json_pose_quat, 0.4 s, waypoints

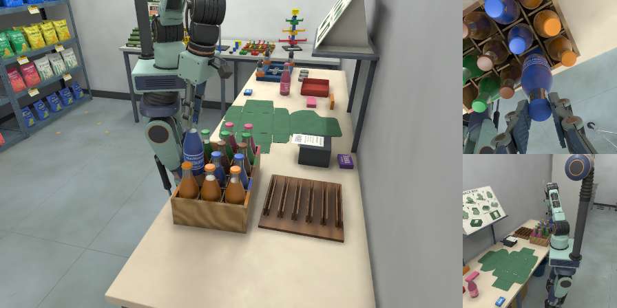R 116 -578 290, -19 10 -98, -50 -87 0, 26. Base. Camera 142 -1376 655, 9 85 -52, 99 -10 0
{"arm": {"position": [0.116, -0.578, 0.290], "rotation": [0.027, -0.960, 0.258, 0.104], "gripper": 0.026}, "base": [0.000, 0.000, 0.000]}

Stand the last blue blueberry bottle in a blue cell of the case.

{"arm": {"position": [0.116, -0.577, 0.236], "rotation": [0.027, -0.960, 0.258, 0.105], "gripper": 0.014}}
